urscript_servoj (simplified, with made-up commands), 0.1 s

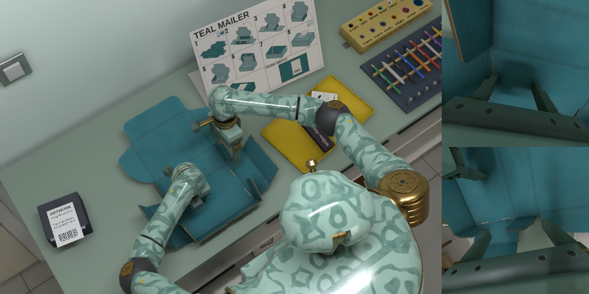R joints 70 18 -74 67 110 -109 -8, 520 -103 94, -14 9 -99, 99 -2 -14, 106. L joints 54 18 -73 85 83 -105 94, 450 69 15, 4 0 -100, -2 -100 0, 72. Torso joints 384. Base. Camera -100 333 1570, 38 -26 -89, -57 -82 -1
right: servoj([1.2277, 0.3068, -1.2968, 1.1608, 1.9171, -1.9021, -0.1323])
right: rq_move(10)
left: servoj([0.9412, 0.3152, -1.2783, 1.4847, 1.4442, -1.8396, 1.6441])
left: rq_move(89)
set_torso([0.384])
set_base([0.000, 0.000, 0.0000])

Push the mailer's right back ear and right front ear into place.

right: servoj([1.2263, 0.3052, -1.2969, 1.1569, 1.9100, -1.8974, -0.1343])
left: servoj([0.9234, 0.3121, -1.2825, 1.4634, 1.4152, -1.8084, 1.6154])
left: rq_move(88)
set_base([0.000, 0.000, 0.0001])
